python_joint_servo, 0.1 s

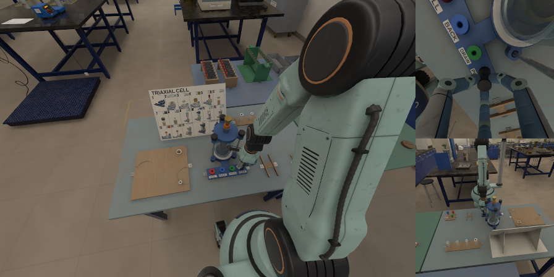R joints 6 22 139 5 14 43, 308 -31 59, 0 1 -100, 59 -81 -1, 20, tips 0 -18 146, 16 8 146, -16 9 146. Torso joints 304. Base. Camera 41 199 718, 56 -9 -82, -16 -99 0
arm.servo_j([0.105, 0.388, 2.422, 0.093, 0.237, 0.744])
arm.gripper.move(0.020)
arm.move_thumb(0.000, -0.018, 0.146)
arm.move_index(0.016, 0.008, 0.146)
arm.move_middle(-0.016, 0.009, 0.146)
torso.move(0.304)
base.move(0.000, 0.000, 0.000)

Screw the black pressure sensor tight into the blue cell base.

arm.servo_j([0.105, 0.388, 2.422, 0.092, 0.236, 0.742])
arm.gripper.move(0.005)
arm.move_thumb(0.000, -0.004, 0.139)
arm.move_index(-0.005, 0.000, 0.134)
arm.move_middle(0.002, -0.002, 0.136)
